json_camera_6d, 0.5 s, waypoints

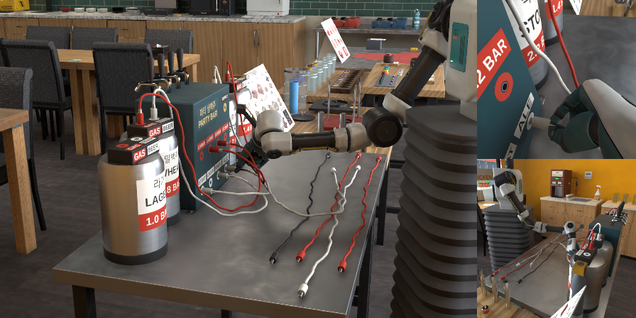R -1 28 1859, -60 73 32, 36 -11 93, 0, tips 11 40 124, 16 57 126, 6 45 63, -10 43 56, -22 42 51. Base. Camera 630, 0 -95 -30
{"arm": {"position": [-0.001, 0.028, 1.859], "rotation": [-0.713, -0.672, 0.201, 0.362, -0.106, 0.926], "gripper": 0.000, "thumb": [0.011, 0.040, 0.124], "index": [0.016, 0.057, 0.126], "middle": [0.006, 0.045, 0.063], "ring": [-0.010, 0.043, 0.056], "little": [-0.022, 0.042, 0.051]}, "base": [0.000, 0.000, 0.000]}

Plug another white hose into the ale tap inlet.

{"arm": {"position": [-0.015, 0.022, 1.858], "rotation": [-0.706, -0.681, 0.193, 0.354, -0.103, 0.930], "gripper": 0.000, "thumb": [0.017, 0.056, 0.117], "index": [0.019, 0.037, 0.118], "middle": [0.006, 0.045, 0.063], "ring": [-0.010, 0.043, 0.056], "little": [-0.022, 0.041, 0.051]}, "base": [0.000, 0.000, 0.000]}
